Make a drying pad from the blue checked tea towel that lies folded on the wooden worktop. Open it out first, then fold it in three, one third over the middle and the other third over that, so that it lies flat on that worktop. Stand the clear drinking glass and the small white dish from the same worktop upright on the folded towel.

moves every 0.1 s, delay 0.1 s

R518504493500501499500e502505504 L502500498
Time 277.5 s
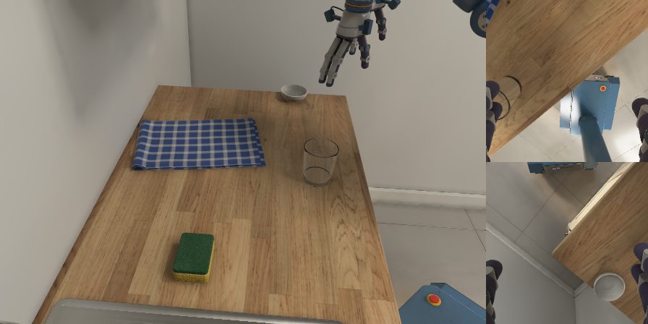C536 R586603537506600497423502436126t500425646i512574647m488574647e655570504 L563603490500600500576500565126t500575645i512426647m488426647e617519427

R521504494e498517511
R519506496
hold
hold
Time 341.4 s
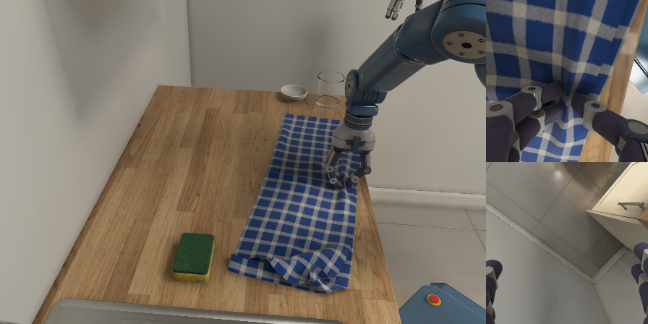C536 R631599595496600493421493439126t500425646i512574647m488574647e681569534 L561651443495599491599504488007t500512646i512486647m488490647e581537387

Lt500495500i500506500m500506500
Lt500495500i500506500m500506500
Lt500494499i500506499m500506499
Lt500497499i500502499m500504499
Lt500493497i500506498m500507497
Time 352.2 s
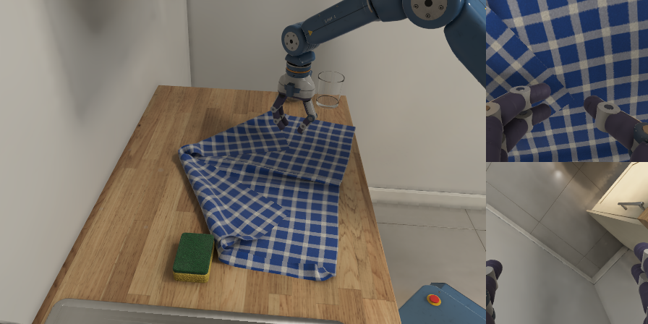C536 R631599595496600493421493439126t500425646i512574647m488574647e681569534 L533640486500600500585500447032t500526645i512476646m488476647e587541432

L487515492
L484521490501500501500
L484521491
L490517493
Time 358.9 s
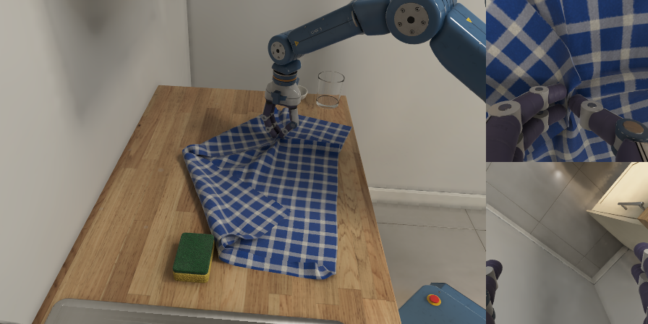C536 R631599595496600493421493439126t500425646i512574647m488574647e681569534 L526647489499600500584501447001t500510646i512492647m488492647e582550436

L505505501
hold
hold
L501499497
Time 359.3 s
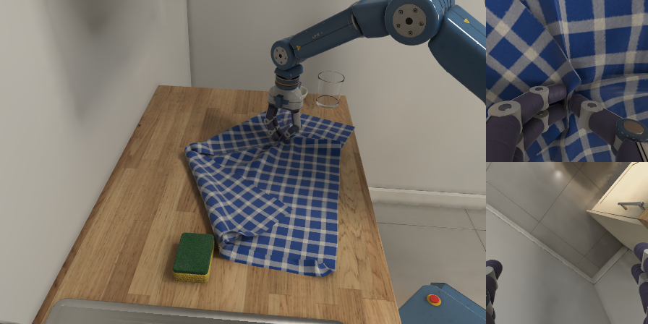C536 R631599595496600493421493439126t500425646i512574647m488574647e681569534 L528650491499600501584501446001t500510646i512492647m488492647e583551438

hold
hold
hold
L501500498
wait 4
Lt500491496i500508497m500508497
Lt500500498i500498498m500498498
Lt500511499i500488499m500488499
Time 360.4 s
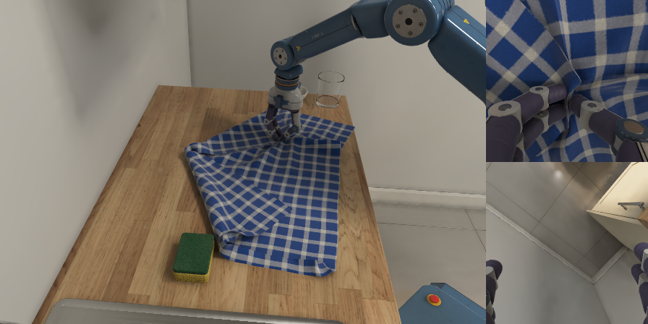C536 R631599595496600493421493439126t500425646i512574647m488574647e681569534 L527651491499600501584501447001t500510646i512492647m488492647e582551438

Lt500514500i500485500m500485500
Lt500514500i500486500m500485500
Lt500507500i500492500m500492500
Li500497500m500497500
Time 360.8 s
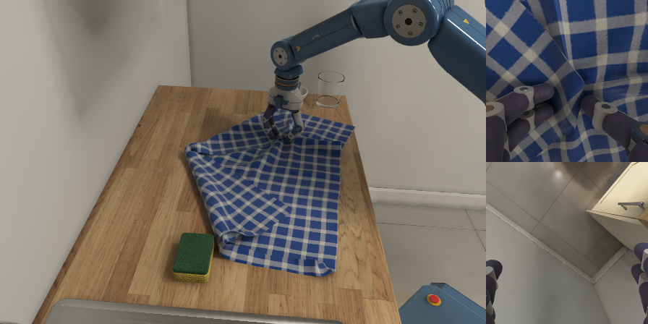C536 R631599595496600493421493439126t500425646i512574647m488574647e681569534 L527651491499600501584501447029t500524645i512478646m488477647e582551438

L501498497
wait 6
L501494497
L501485497
L502478497
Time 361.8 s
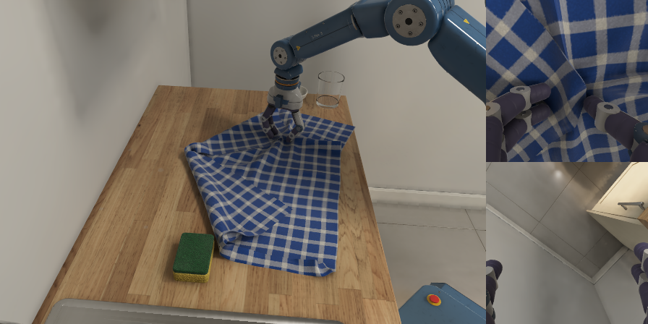C536 R631599595496600493421493439126t500425646i512574647m488574647e681569534 L527650491499600501584501447032t500525645i512476647m488476647e583551438

L502475497
L502481497
L501489497
hold
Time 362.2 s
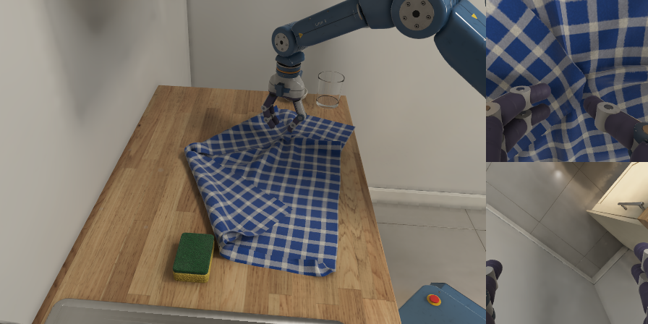C536 R631599595496600493421493439126t500425646i512574647m488574647e681569534 L528641491499600501584501446032t500525645i512476647m488476647e584547436

hold
hold
L512494503500501500500t500512500i500488500m500488500
L523490511499504499500t500519500i500481500m500481500
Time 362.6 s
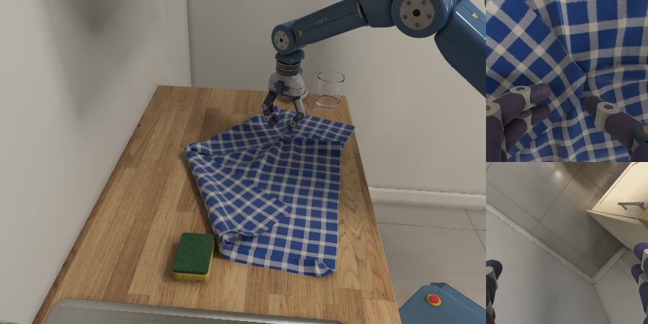C536 R631599595496600493421493439126t500425646i512574647m488574647e681569534 L527641491499600501584501446032t500525645i512476647m488476647e584546436

L536491519499506499500
L546496524500508499500
L550499526502509499500
L549500526504509498500
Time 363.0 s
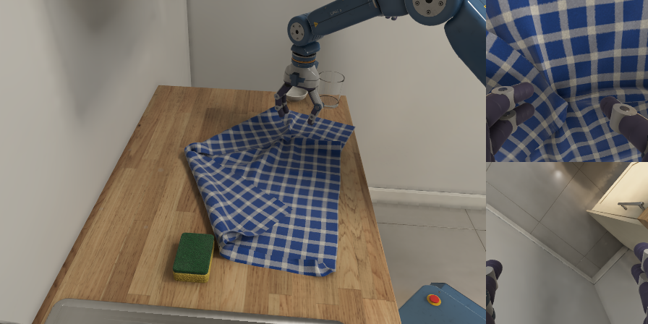C536 R631599595496600493421493439126t500425646i512574647m488574647e681569534 L540638499500600500580500440067t500543645i512458647m488458647e592542442

L541501521506507496500
L531501515507505495500
L517500507505503496500
L507499502
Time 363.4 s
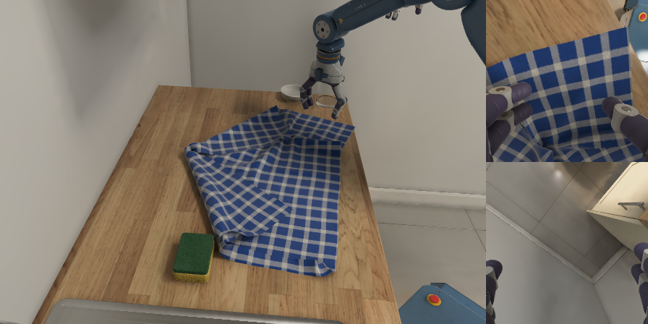C536 R632599595496600493421493439126t500425646i512574647m488574647e681569534 L557639508504600506573501432070t500544645i512457646m488457647e602539447

hold
hold
L501509498
L501520498
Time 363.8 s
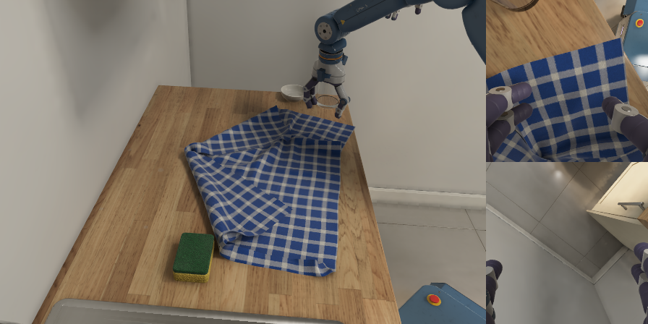C536 R631599595496600493421493439126t500425646i512574647m488574647e681569534 L558639509506600508573501431070t500544645i512457646m488457647e603538447

L501525498
L501524499
L502518499
L502511499
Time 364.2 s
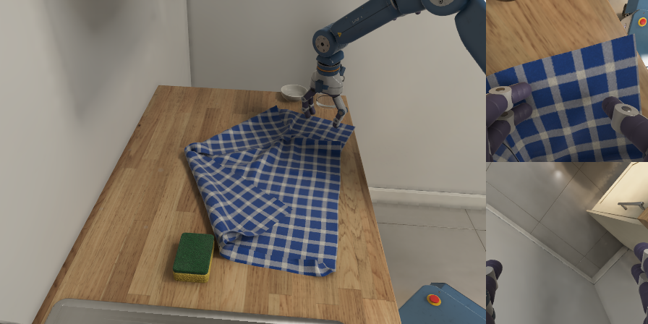C536 R631599595496600493421493439126t500425646i512574647m488574647e681569534 L558648509506600508573501431070t500544645i512457646m488457647e600543450

L502505498
L502501498
hold
hold
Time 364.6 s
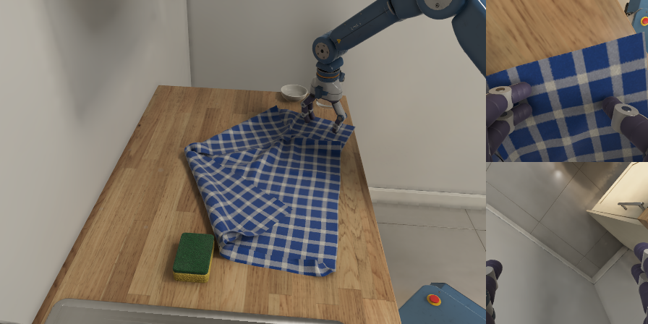C536 R632599595496600494421493439126t500425646i512574647m488574647e681569534 L558651509505600508573502431070t500544645i512457646m488456646e600544450

L504501504500497500500
L507501510500494499500
L508501513500493499500
L508501514500492499500m500501501
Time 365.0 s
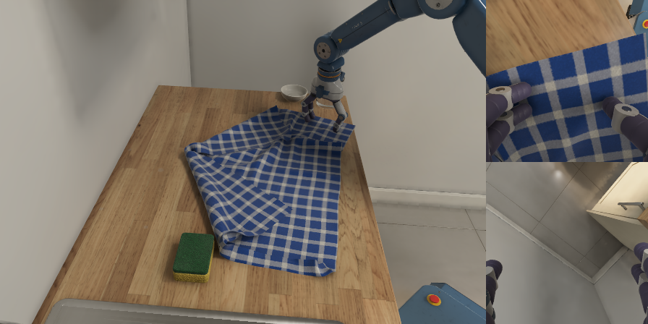C536 R631599595496600494421493439126t500425646i512574647m488574647e681569534 L559651511505600509575502434070t500544645i512457646m488457646e601545452

L509501514500492500500
L509501514500492499500
L509501513500492499500
L509501512500493499500
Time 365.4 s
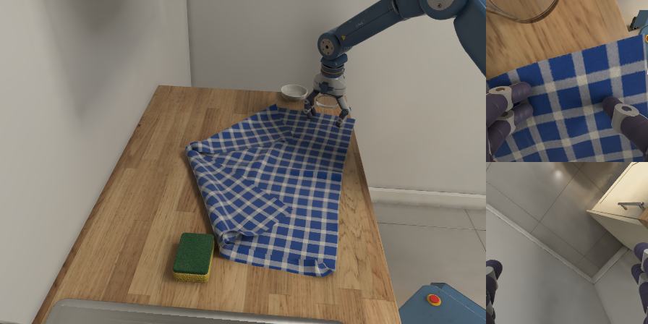C536 R631599595496600494421493439126t500425646i512574647m488574647e681569534 L562651517504600509582502443069t500544645i512457646m488458647e604547455

L507501507
L504499502
L502492499m500499500
L502483499
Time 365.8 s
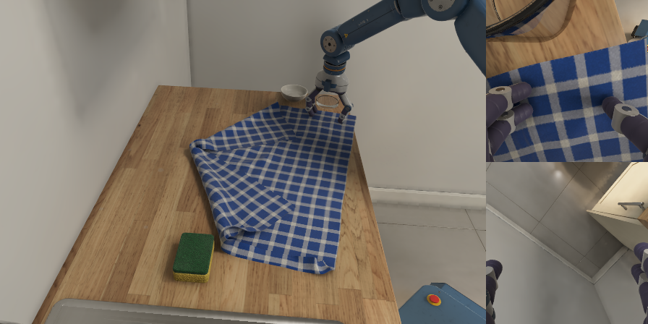C536 R631599595496600493421493439126t500425646i512574647m488574647e681569534 L563651521503600509586502449070t500544645i512457646m488457647e606548457

L502476499
L502474498
L502482498
hold
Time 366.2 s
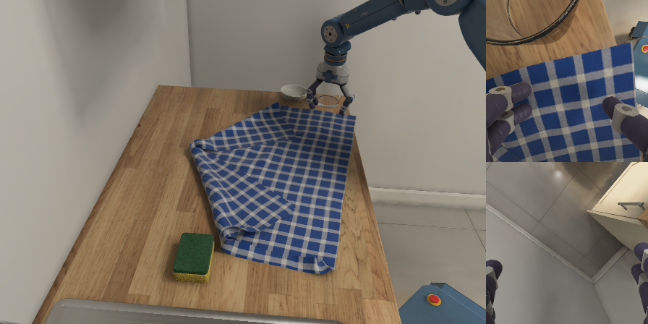C536 R631599595496600493421493439126t500425646i512574647m488574647e681569534 L563644521504600509586502449070t500544645i512457646m488457647e607544455

hold
hold
L500487497498500501500t500494500i500506500m500506500
L497473494496499502500t500488500i500512500m500512500
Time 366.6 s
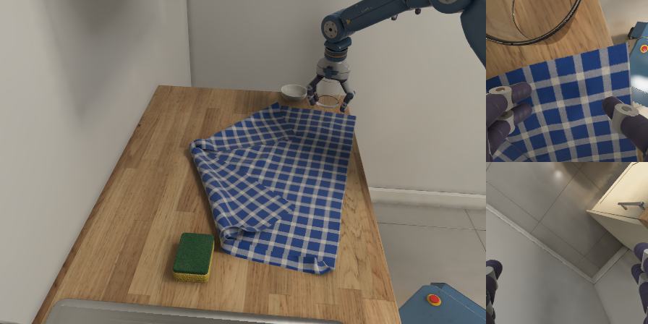C536 R631599595496600493421493439126t500425646i512574647m488574647e681569534 L563642521504600509586501449070t500544645i512457646m488457647e607543455

L490464489495499502500t500488500i500512500m500512500
L483465483494499502500t500488500i500512500m500512500
L473478476495499502500t500495500i500504500m500504500
L466494472t500496499i500503499m500503499
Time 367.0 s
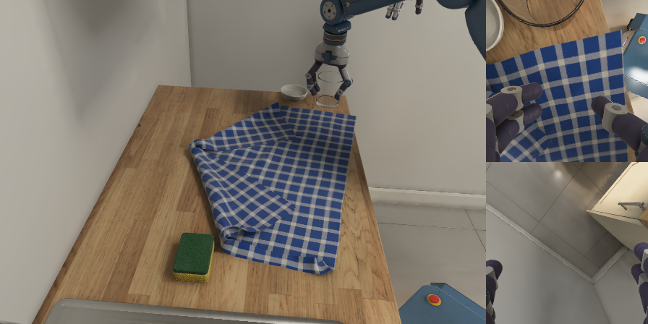C536 R632599595496600493421493439126t500425646i512574647m488574647e681569534 L559630517501600502586500450045t500532645i512469647m488469647e607540452

L464510470499499501500t500496500i500505500m500505500
L465518470500498501500
L468522472t500496500m500504500
L470522473t500498500
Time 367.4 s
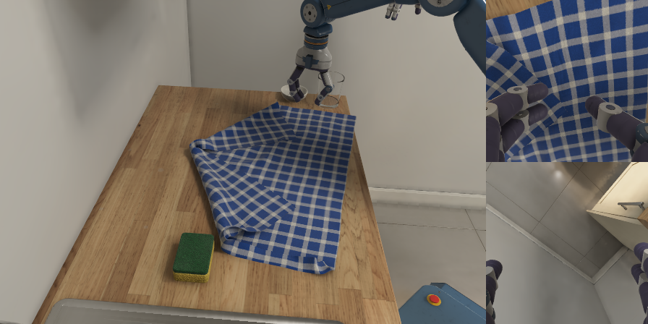C536 R631599595496600493421493439126t500425646i512574647m488574647e681569534 L544632506500600500587500451035t500526645i512474646m488474647e597541445

L475517477499499501500t500494499i500504499m500505499
L480513481t500499500i500502500m500502500
L489506488t500496499i500504499m500504499
Lt500502501i500499501m500499501
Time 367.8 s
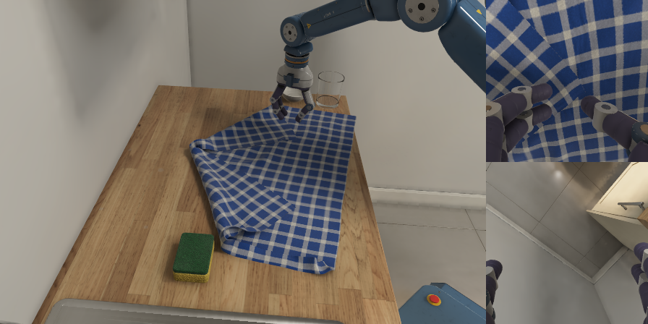C536 R631599595496600493421493439126t500425646i512574647m488574647e681569534 L533640497500600500588500452027t500522645i512478646m488478646e588546441

hold
hold
Li500499500
hold
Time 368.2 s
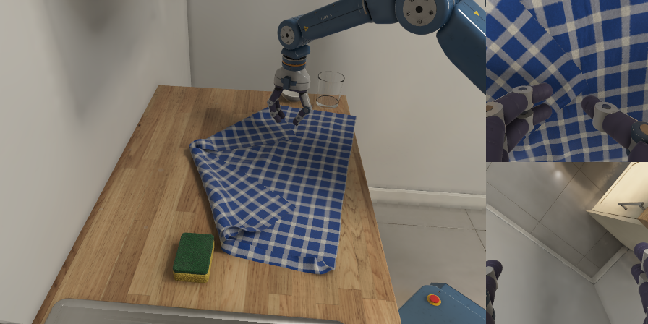C536 R631599595496600493421493439126t500425646i512574647m488574647e681569534 L532640496500600500588500452029t500524645i512477647m488477647e587547440

L501507497
L501520497501500501500
L501527497
L501525497
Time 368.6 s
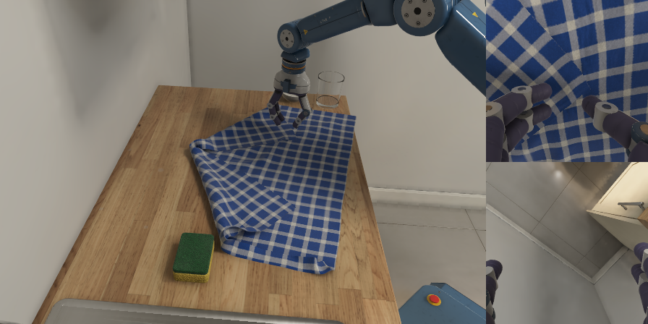C536 R631599595496600493421493439126t500425646i512574647m488574647e681569534 L532644496499600500588501452030t500524646i512477647m488477647e586548441

L501516498
hold
L502500497501499501500
L502499497
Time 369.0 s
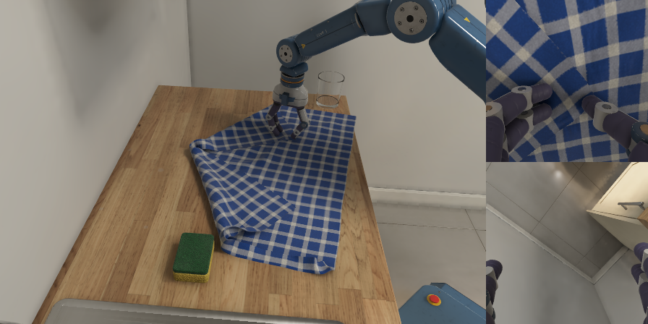C536 R631599595496600493421493439126t500425646i512574647m488574647e681569534 L531651496499600500588501452029t500524646i512477647m488477647e585551442

hold
Lm500500499
hold
hold
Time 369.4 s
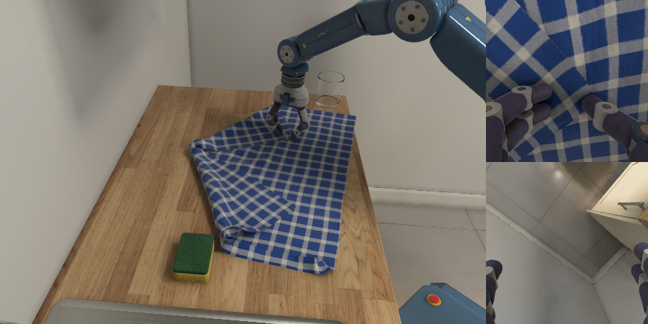C536 R631599595496600493421493439126t500425646i512574647m488574647e681569534 L531651496499600501588502453029t500524646i512477647m488477646e585551442

L501500497
hold
Lm500500501
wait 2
L501499498t500495500i500505500m500505500
hold
Lt500495500i500505500m500505500
Lt500495500i500505500m500505500
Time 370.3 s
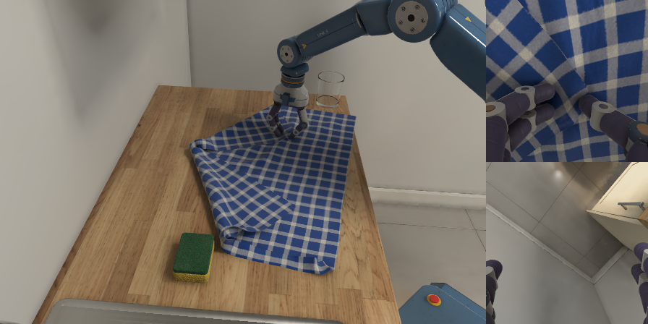C536 R631599595496600493421493439126t500425646i512574647m488574647e681569534 L531651496499600501588502453022t500520646i512481647m488481647e585551442

Lt500495500i500505500m500505500
Lt500495500i500505500m500505500
Lt500495500i500505500m500506500
Lt500495500i500505500m500506500
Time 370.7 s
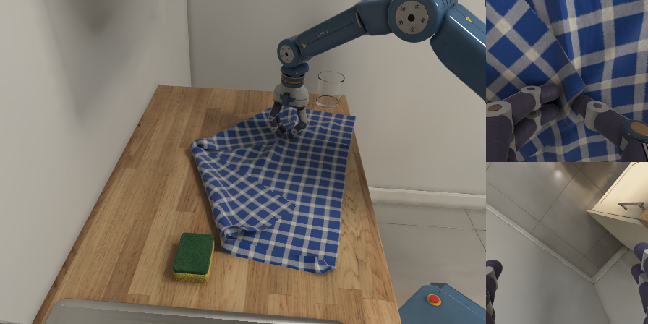C536 R631599595496600493421493439126t500425646i512574647m488574647e681569534 L531651496499600501588502453012t500515646i512486647m488486647e585551442

Lt500495500i500505500m500506500
Lt500495500i500506500m500506500
Lt500495500i500506500m500506500
Lt500494499i500506499m500507499
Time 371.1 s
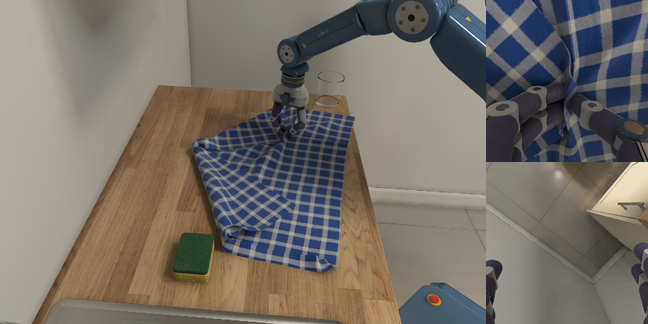C536 R631599595496600493421493439126t500425646i512574647m488574647e681569534 L531651496498600501588502453002t500510646i512491647m488491648e585551442

Lt500498499i500507499m500508499
Li500508499m500504499
hold
Lt500493498i500504498m500506498
Lt500489495i500506496m500508496
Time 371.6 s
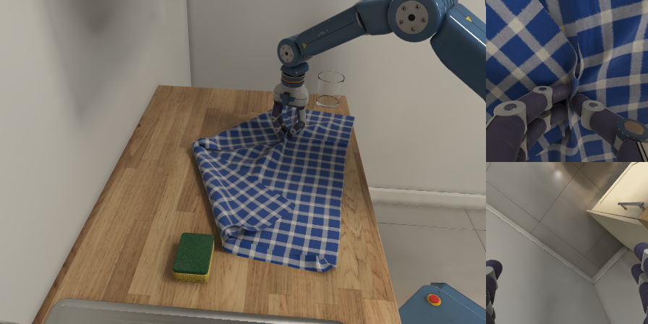C536 R631599595496600493421493439126t500425646i512574647m488574647e681569534 L531651496498600501588502453001t500512647i512494648m488494648e585551442

Lt500485494i500509495m500511495
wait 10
L500496498
L499490499
L497485501
L496482502
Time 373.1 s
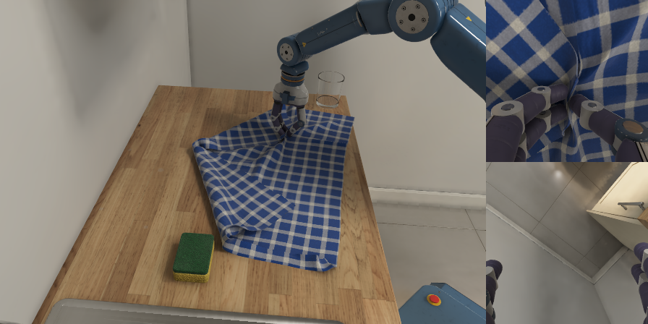C536 R631599595496600493421493439126t500425646i512574647m488574647e681569534 L531649496499600501588502453000t500511647i512493648m488494648e585550442

L497485502
hold
hold
hold
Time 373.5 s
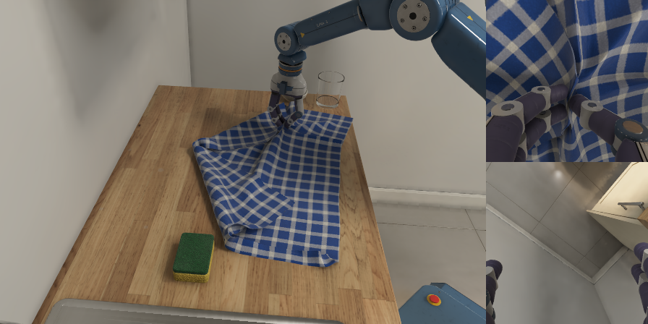C536 R631599595496600493421493439126t500425646i512574647m488574647e681569534 L529644498499600501588502453000t500511647i512493648m488494648e586550442

hold
L504505497
L506510497
L506512498
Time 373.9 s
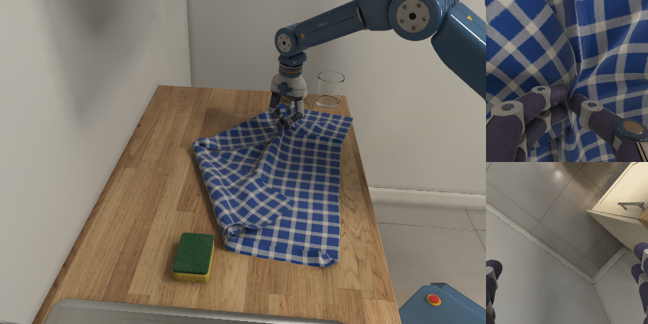C536 R631599595496600493421493439126t500425646i512574647m488574647e681569534 L530646498499600501588502453000t500511647i512493648m488494648e586550442

L505511498
L504506497
hold
hold
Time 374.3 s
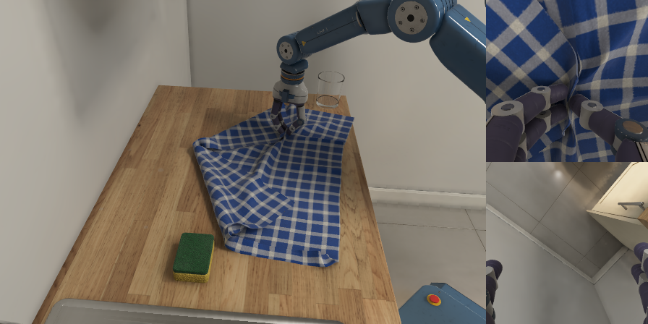C536 R631599595496600493421493439126t500425646i512574647m488574647e681569534 L531650498499600501588502453000t500511647i512493648m488494648e586551443

hold
L501499498i500509496m500510496
Lt500498497i500499498m500499498
Lt500518500i500479500m500479500
Lt500531499i500468499m500465499
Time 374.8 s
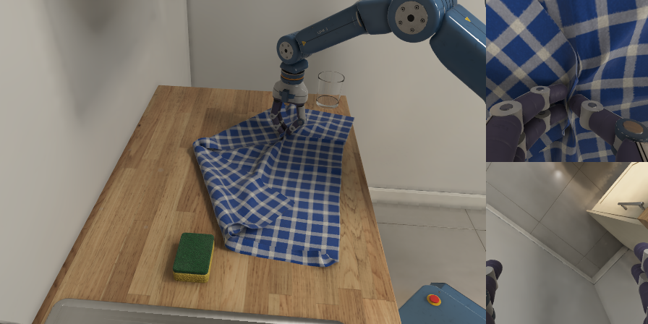C536 R631599595496600493421493439126t500425646i512574647m488574647e681569534 L531650498499600501588502453002t500511646i512492647m488492647e586551443

Lt500531500i500472500m500469500
Li500479499m500479499
hold
hold
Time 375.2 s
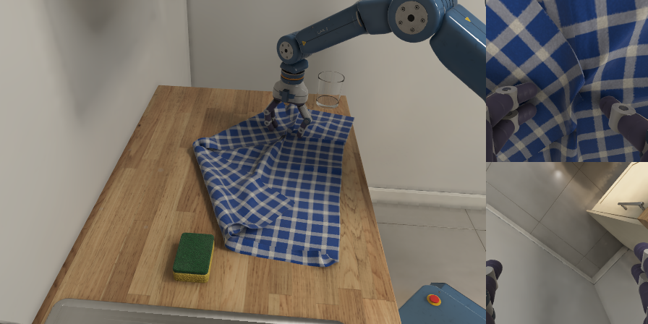C536 R631599595496600493421493439126t500425646i512574647m488574647e681569534 L531650498499600501588502453065t500543646i512461647m488460647e586551443

hold
hold
L502497497
L502486497
L503473498
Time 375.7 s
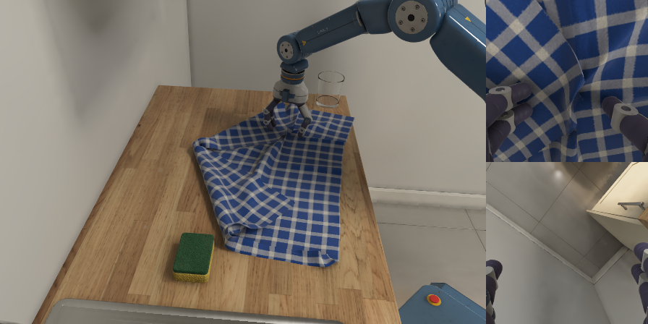C536 R631599595496600493421493439126t500425646i512574647m488574647e681569534 L531649498499600501588502453070t500544646i512457646m488457647e586551443

L511466504500501500500
L521465510500502500500
L531470516500503500500
L538475521500503500500
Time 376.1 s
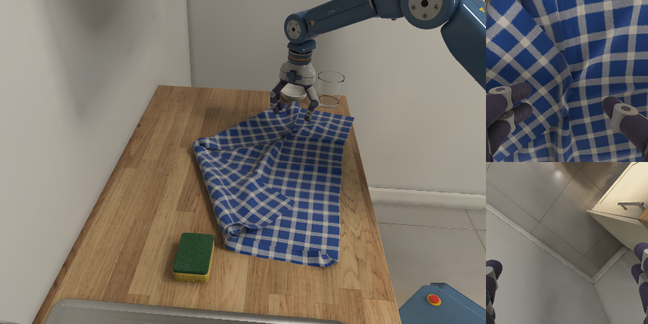C536 R631599595496600493421493439126t500425646i512574647m488574647e681569534 L537636501498600501587502451070t500544646i512457646m488457647e590545442

L541480522500503500500
L542485522500503500500
L538500520502504498500
L533517517504504497500
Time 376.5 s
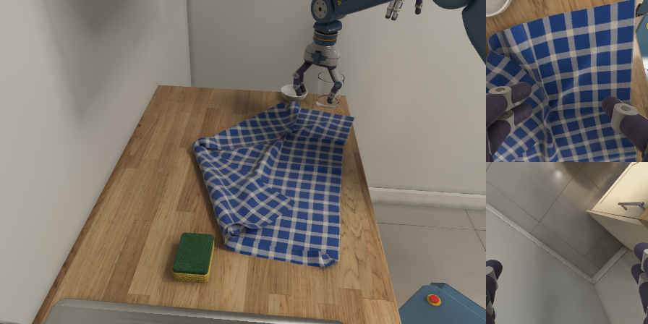C536 R631599595496600493421493439126t500425646i512574647m488574647e681569534 L553629511498600501585502447070t500544646i512457646m488457647e603539447

L524525512506503495500
L515524507506502495500
L508515502505501496500
L504505499
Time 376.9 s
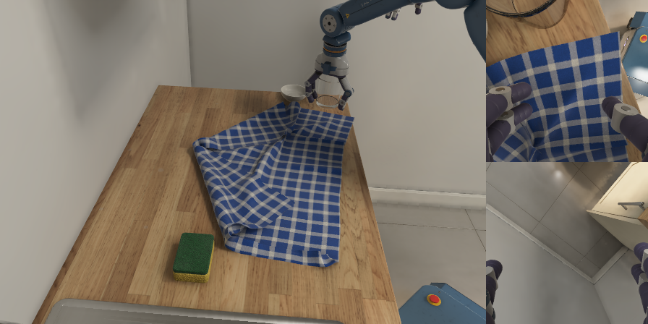C536 R631599595496600493421493439126t500425646i512574647m488574647e681569534 L561639516504600508583501444070t500544646i512457646m488457647e607540452

hold
hold
hold
hold
L500510498500501500500
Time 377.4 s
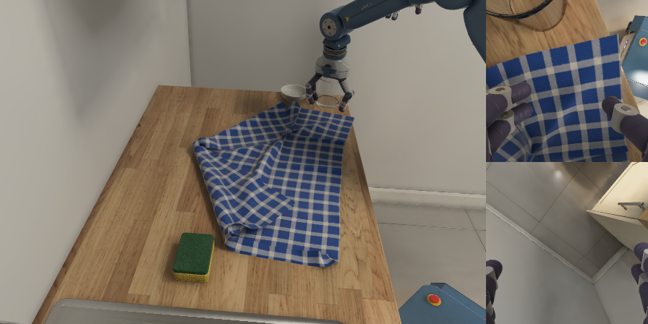C536 R631599595496600493421493439126t500425646i512574647m488574647e681569534 L561639516504599509583502444070t500544646i512457646m488457647e606540451

L499520497
L498525497
L499524497
L500519498
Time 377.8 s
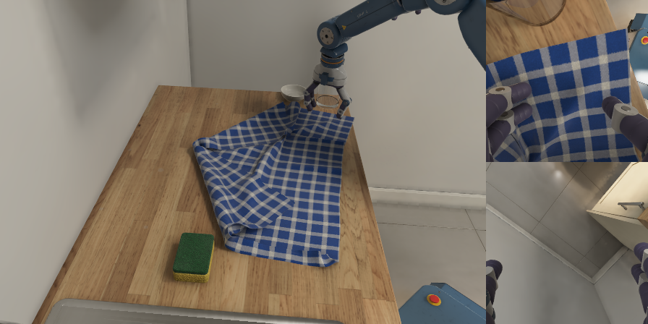C536 R631599595496600493421493439126t500425646i512574647m488574647e681569534 L560646516505599509582501443070t500544646i512457646m488457647e604544453

L501512498
L502505498
hold
hold
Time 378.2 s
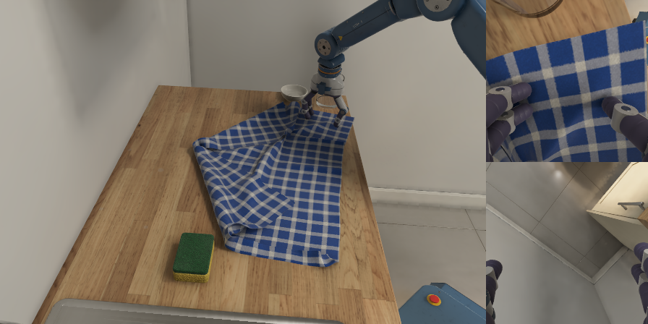C536 R631599595496600493421493439126t500425646i512574647m488574647e681569534 L560651516504599509582502443070t500544646i512457646m488457646e602546454

hold
L507501501500499499500
L512501503500498500500
L516501505500497500500
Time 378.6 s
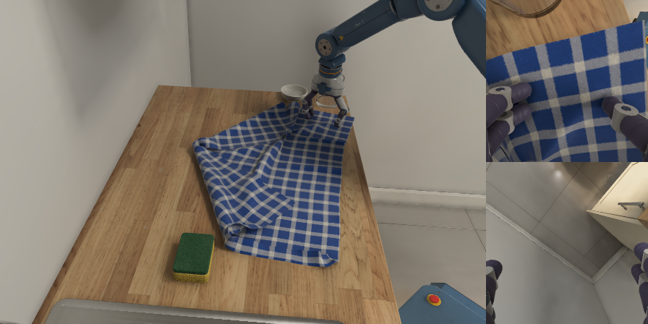C536 R631599595496600493421493439126t500425646i512574647m488574647e681569534 L560651516504599509583502444070t500544646i512457646m488456646e603546455

L517501506500497499500m500502500
L517501505500497499500
L516501504500497499500
L511501502m500502501
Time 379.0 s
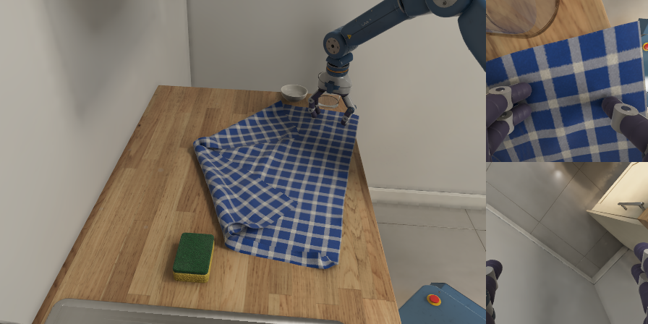C536 R631599595496600493421493439126t500425646i512574647m488574647e681569534 L566651519504599509585502447070t500544645i512457646m488456646e607546457

L506499500
L503492499
L502483499
L502475500m500501500
